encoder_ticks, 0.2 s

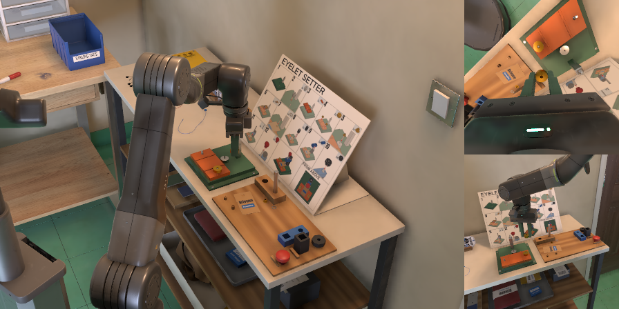R joints -22 44 65 0 71 76, 628 158 113, -1 -1 -100, 81 59 -1, 25. Torso joints 425. Base. Camera -492 -709 1136, 63 50 -59, 62 -79 0
1798,2545,2789,2046,2862,2914,25,425,0,0,2048

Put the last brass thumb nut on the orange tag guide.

1750,2578,2754,2049,2863,2881,13,425,0,0,2048
